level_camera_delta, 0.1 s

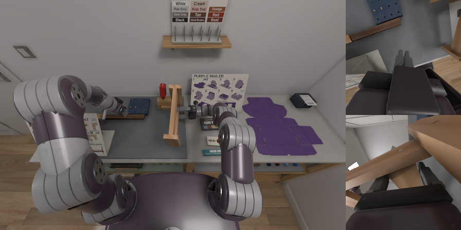R 28 682 525, -99 10 -2, 10 99 8, 79. L -270 586 454, 17 93 34, 88 1 -47, 6. Base. Head -1 53. Camera 866, 0 80 60, 100 0 0

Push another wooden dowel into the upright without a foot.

R500513496487500501492 L500500500500500500494
